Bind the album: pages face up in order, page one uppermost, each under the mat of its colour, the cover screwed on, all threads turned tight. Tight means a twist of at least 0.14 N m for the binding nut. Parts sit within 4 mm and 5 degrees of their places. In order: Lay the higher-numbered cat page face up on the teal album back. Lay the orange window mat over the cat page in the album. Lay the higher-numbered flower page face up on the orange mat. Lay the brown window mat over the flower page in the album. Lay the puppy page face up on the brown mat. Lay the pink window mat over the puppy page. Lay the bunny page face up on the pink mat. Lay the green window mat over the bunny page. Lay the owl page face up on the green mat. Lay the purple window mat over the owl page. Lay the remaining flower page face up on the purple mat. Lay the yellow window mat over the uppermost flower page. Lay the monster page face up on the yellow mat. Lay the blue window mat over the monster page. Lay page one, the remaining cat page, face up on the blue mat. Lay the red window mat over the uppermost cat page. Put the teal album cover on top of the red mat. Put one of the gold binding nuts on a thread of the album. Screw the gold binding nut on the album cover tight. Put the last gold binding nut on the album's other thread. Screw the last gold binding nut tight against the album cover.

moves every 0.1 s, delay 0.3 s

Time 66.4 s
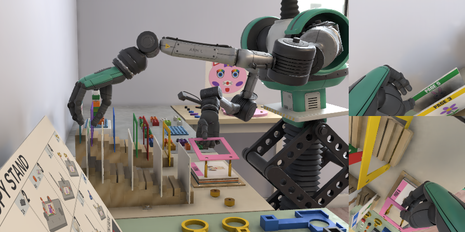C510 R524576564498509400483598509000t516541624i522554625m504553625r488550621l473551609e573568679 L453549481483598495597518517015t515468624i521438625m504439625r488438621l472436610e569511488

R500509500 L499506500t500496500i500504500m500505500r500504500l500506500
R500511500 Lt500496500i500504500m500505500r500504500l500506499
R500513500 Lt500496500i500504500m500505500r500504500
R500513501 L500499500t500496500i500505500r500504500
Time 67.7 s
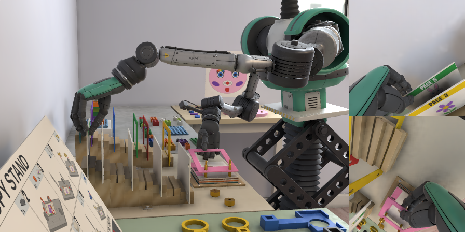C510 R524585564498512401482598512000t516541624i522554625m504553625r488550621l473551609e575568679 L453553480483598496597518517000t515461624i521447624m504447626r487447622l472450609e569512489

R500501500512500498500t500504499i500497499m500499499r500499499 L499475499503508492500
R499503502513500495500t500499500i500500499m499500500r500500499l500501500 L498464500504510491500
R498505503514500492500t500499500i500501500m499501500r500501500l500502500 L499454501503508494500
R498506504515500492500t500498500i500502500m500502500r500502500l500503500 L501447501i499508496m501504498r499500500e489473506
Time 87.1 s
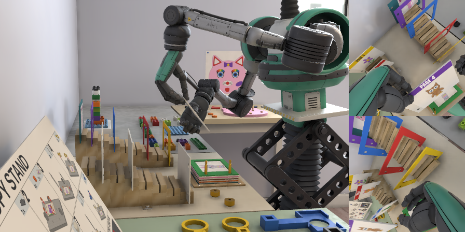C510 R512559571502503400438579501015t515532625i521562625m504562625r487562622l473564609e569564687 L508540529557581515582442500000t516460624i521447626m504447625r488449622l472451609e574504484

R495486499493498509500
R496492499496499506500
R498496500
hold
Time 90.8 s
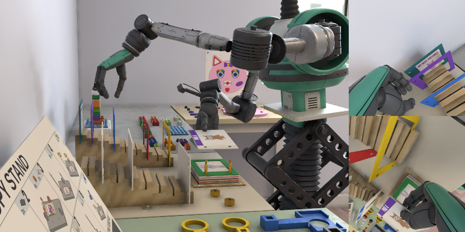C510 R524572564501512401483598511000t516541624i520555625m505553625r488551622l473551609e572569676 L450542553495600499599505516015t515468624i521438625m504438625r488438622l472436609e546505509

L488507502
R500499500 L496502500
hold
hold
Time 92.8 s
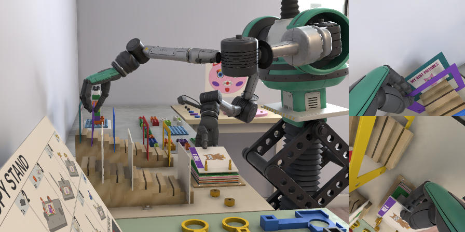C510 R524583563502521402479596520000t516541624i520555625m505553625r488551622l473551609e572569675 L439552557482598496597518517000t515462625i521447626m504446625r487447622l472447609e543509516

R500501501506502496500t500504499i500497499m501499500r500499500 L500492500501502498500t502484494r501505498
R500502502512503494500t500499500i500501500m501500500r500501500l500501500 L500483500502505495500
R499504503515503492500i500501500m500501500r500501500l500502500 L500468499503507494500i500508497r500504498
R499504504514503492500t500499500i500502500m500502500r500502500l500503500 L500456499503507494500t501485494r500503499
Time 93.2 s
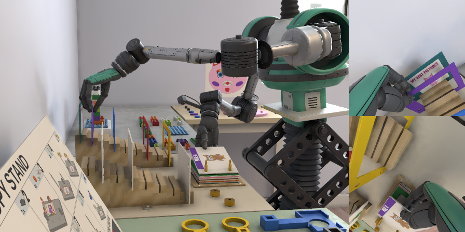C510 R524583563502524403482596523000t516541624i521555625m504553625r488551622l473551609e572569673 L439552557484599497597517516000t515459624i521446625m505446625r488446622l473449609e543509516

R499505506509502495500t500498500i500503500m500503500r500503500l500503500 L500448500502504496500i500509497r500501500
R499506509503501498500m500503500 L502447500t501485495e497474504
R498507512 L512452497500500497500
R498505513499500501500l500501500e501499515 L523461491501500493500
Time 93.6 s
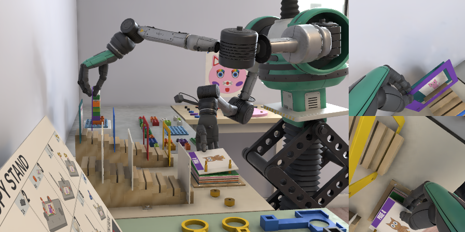C510 R524586565501541409493591541003t516538624i521558625m504556625r488553622l473554609e567569667 L439535557491600502599508508000t515459624i521445625m505446625r487448622l473449609e541502517

R496494514497499504500t500497500i500502500m500504500r500507500l500507500e501497519 L534482485502500490500
R494482515495498508500t500496500 L542503481502500487500
R493476513492497511500l500507500 L546515480502500486500
R493477509490496513500t500497500 L547518481503500485500
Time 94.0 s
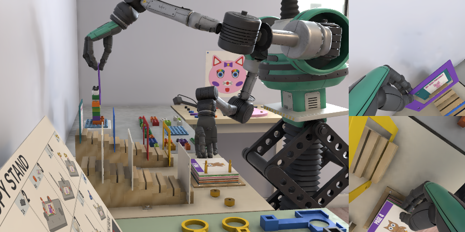C510 R522587571500540408491591539008t516536624i521560625m504558625r488556622l473557609e568568673 L448519554500600503600500508000t516459625i522445626m505446625r487448622l473449609e544494513

R492477507490496515500 L547519481503500485500
R493478506490497515500 L547519480503500485500e522506475
R493477504489497515500r500500499 L546519480502500485500
R492477501489496515500 L546519480502500486500
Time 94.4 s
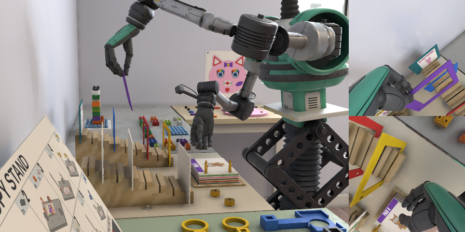C510 R519576575499528404472592527014t515532624i521561625m504561625r488562622l473564609e570566682 L469526546520598507598480508000t516459625i522445626m505446625r487448622l473449609e552498501

R491477498489496515500 L547520481503501486500
R491477497489497515500e500495510 L546520481503500485500
R491476495489497515500 L543518482502500486500
R490476493489497515500 L538516484502500488500
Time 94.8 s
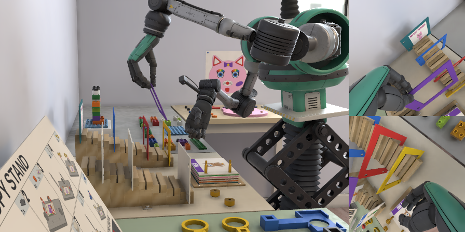C510 R516566575500512401450586511014t515532624i521561625m504561625r488562621l473564609e572564688 L489533538539592510592461506000t516459625i522445626m505446625r487448622l473449609e563501491

R489477491490497515500 L529513488502500491500
R490478491491497513500 L520510491501500493500t500486495i498510496r500502499
R492483492493497510500 L510505495
R494487494494498508500
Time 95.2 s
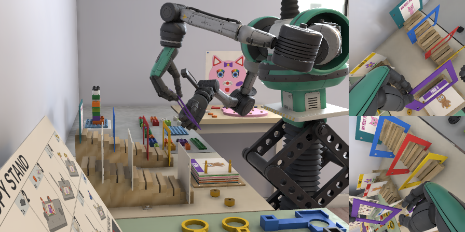C510 R511555572504497400432573496014t515532624i521561625m504561625r488562621l473564609e571563690 L506539531553584513584446504000t516459625i522445626m505446625r487448622l473449609e573504485

R497493497
hold
hold
R500500500
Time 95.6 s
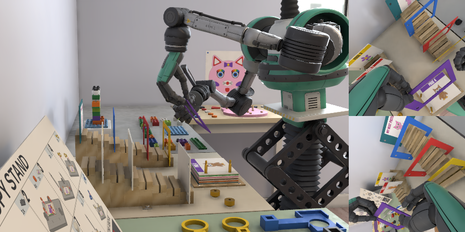C510 R509549570508490401424564488014t515532624i521561625m504561625r488562621l473564609e568563689 L508540530556582513582443504000t515459625i520445626m505446625r487448621l473449609e574504485

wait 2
R498502495499499503500
R496504490498498505500
R497502486498499503500
R500500484499500501500t500502500i500497500m500497500r500498500l500498500
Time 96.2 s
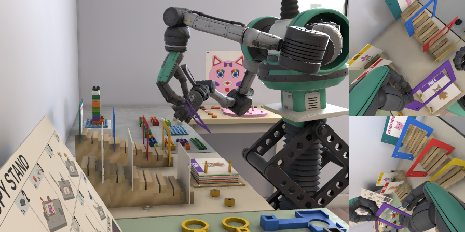C510 R509550569508489401423563487014t515532624i521561625m504561625r488562621l473564609e568563688 L509540530556582513582443504000t515459625i520445626m505446625r487448621l473449609e574504485

R502498486t500505500i500495500m500495500r500496500l500496500
R501499490i500495500
R501499495500500500500t499504500i500495500m500495500r500496500l500496500
Rt499504500i500495500m500495500r500496500l500496500
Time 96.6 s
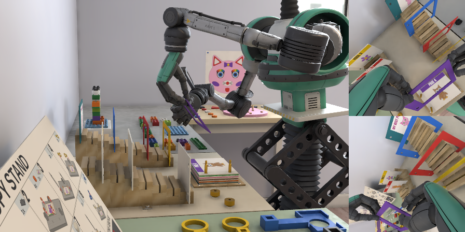C510 R508550563510488401421560485010t516534624i521559625m504559625r488560621l473562609e567565683 L508540530556582513582443504000t515459625i520445626m505446625r487448621l473449609e574504485

Rt500504500i500495500m500495500r500496500l500496500
Rt500504500m500496500r500496500l500496500 Lt500489496i500508497m500502499r500501500
R500500500t501505498i500497498m500499499r500493500l500493500 L500499500t500496499i500503499m500501500r500501500
Rt501510496i500495497m500499498 L499498500t500501500i500499500m500499500r500499500
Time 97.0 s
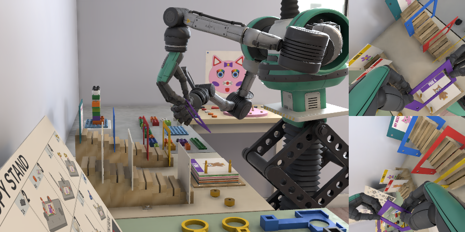C510 R508550561510488401421560485000t515538625i521553626m504553626r488555621l473557609e567566681 L508540530556582513582443504000t515459625i520445626m505446625r487448621l473449609e574504485

Rt502515494i499493497m500498498 L498496500t500501500i500499500r500498500l500498500
Rt501514495r500499499 L495493499t500502500i500498500m500498500r500497500l500497500
R501501501501500498500i499491497m500497499r500498499 L491488497t500502500i500498500m500497500r500497500l500496500
R504504501502500495500 L487485494499500502500t500507499i500495499m500494500r500493500l500494500
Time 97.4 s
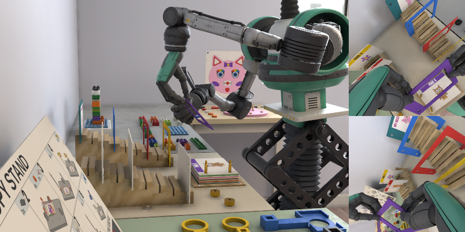C510 R508550561510488401421560485000t515540624i521553625m504552625r487550622l473550609e567566681 L508540530556582513582443504002t515461625i520443626m505445625r487448622l473449609e574504485

R508507502504501490500r500499500 L479490483498499508500r500492500l500494500e499493500
R511510502505502486500e506502498 L473497472497498513500l500493500
R512512502506502484500e505502497 L472503466496498516500i501499500l500494500
R513512502506501484500m500498499r501498499 L472507465496498517500
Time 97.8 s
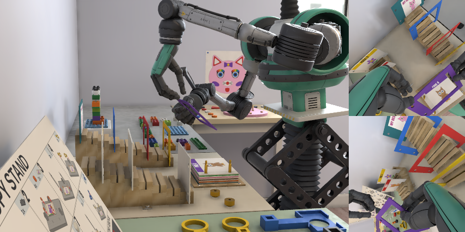C510 R510552562508490401426566487000t515540624i521553626m504552625r487549622l473550609e568566681 L502535526552584512585447505012t515466624i520439625m505440625r487441622l473442609e571502486

R512513502507501484500 L472509465495498517500
R512512502507501483500 L472508466495498517500
R512512502507502483500 L473509466495498517500
R512512502507502483500 L473509465495497518500
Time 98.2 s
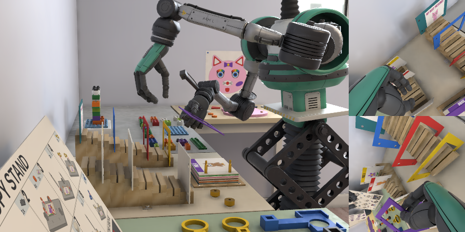C510 R515558563504498400444583496000t515540624i521553626m504552625r488549622l473550609e570567679 L489538511531595508594469511015t515468624i521438625m505439625r487438622l473436609e575502484

R512513502507501483500 L473509464495497518500
R512514502506501484500 L472509465496498518500
R510517502506501486500 L472510467496498517500
R509520502505501488500 L474511469496498515500
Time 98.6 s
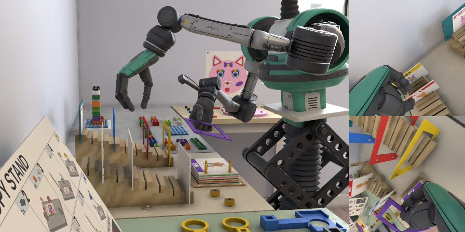C510 R520563564502507400468594506000t515540624i521553626m504552625r488549622l473550609e571568676 L476542496506600502599494515015t515468624i521438625m505439625r487438622l473436609e579505482

R506519501503501492500 L478512478497499511500
R502516500501500496500e501499503 L483511487498499507500
R500509500t500513495 L490507494
hold
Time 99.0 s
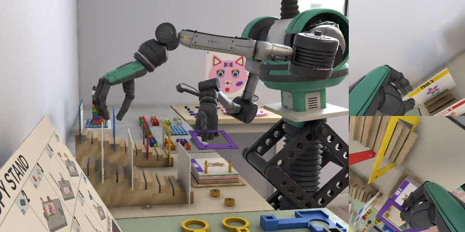C510 R524572564502513401485598513000t515540624i521553626m504552625r488549622l473550609e573569674 L464546484486599497598514517015t515468624i521438625m505439625r487438622l473436609e579508483

hold
hold
hold
hold
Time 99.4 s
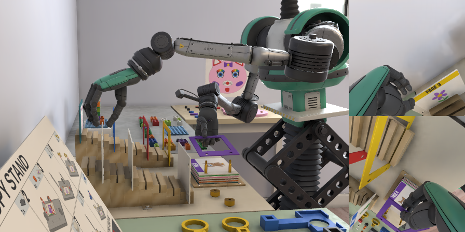C510 R524574564502513401486598512000t515540624i521553626m504552625r488549622l473550609e573569675 L462548482483599496597517517015t515468624i521438625m505439625r487438622l473436609e577509484

R500504501501500501500 L499504500500500501500
R500508501502500502500 L499509500
R500509501502500502500 L500512500
R500508500 L500512500t500498500i500501500m499502500r500503500l500502500
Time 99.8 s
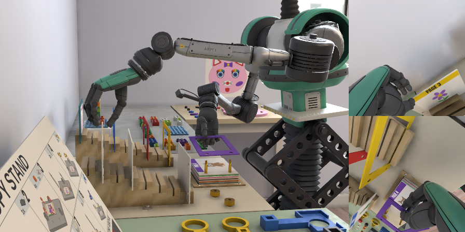C510 R524575565502514401485598513000t515540624i521553626m504552625r488549622l473550609e573569675 L461549482483598496597518517015t515468624i521438625m505439625r487438622l473436609e578509484

R500510500 L499511500t500496500i500504500m499504500r500505500l500504500e499500500
R501511500 L499509500r500505500l500504500
R501512500501500500500 L499505499t500496500i500504500m500504500r500505500l500504500
R500510500502500500500t499512495m500499499 L500503500t500497500i500504500m500504500r500505500l500504500
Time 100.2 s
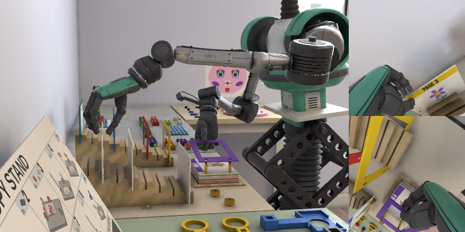C510 R524579565502515401483597515000t515540624i521553626m504552625r488549622l473550609e574569676 L461554482483598496597518517011t515466624i521439625m504441625r487440622l473438609e578511484

R500505499504500501500 Lt500497500i500504500m500504500r500506500l500504500
R500501499506500501500 Lt499497500i500504500m500504500l500504500
R500499499 Lt500501500i500504500m500504500r501501500l500504500
Lt500499500i500501500m501500500r501502499l500504500
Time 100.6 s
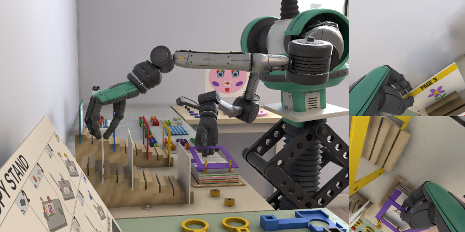C510 R524583564502519402483597518000t515540624i521553626m504552625r488549622l473550609e574569675 L461555482482598496597518517003t515463624i521445625m504446625r487446622l473443609e577511484

Lt501493498i499502499m501500499l500503500
Lt501487496i499504498m500501499
Lt501485494i499505497m500503498r500502499
Lt501487495r500503499
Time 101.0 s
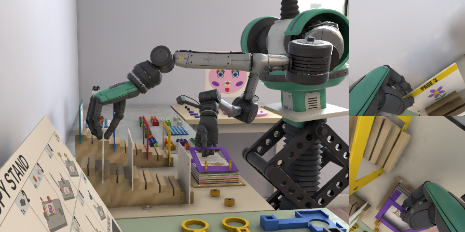C510 R524583564502522402483596521000t515539624i521553626m504552624r488549622l473550609e573569674 L461555482482598496597518517001t515463624i521447625m504447625r488448622l472448609e577511484

R500500501503501499500t500506498i500495498m500499500r500499499 L500497500500501499500t502485495i500508497m500505498l500501500
R500501501508502496500t501500500i500499500m500499500r500499500 L500491499501503497500t502485495r501504498
R500502502512503494500t500499500i500501500m500501500r500501500l500501500 L499480499502507494500
R500503502514503494500t500499500i500502500m500502500r500502500l500502500 L498469500503510492500
